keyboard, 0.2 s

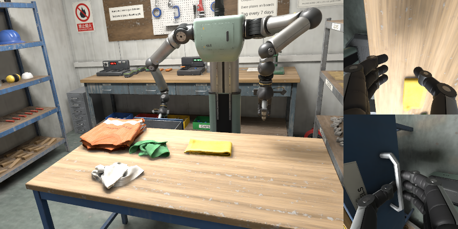R -150 763 1925, -21 79 -58, 27 62 74, 5, tips 0 -12 144, 23 7 144, 0 11 146, -23 7 144. L 427 475 1252, -1 100 1, -33 0 -94, 50, tips 0 35 145, 23 -33 147, 0 -33 147, -23 -33 147. Base. Camera 1449, -3 33 94, 100 8 0

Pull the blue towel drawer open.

R> w1 z7 thumb 0 -5 1 index 0 2 1 middle 0 3 1 ring 0 2 1 L> x1
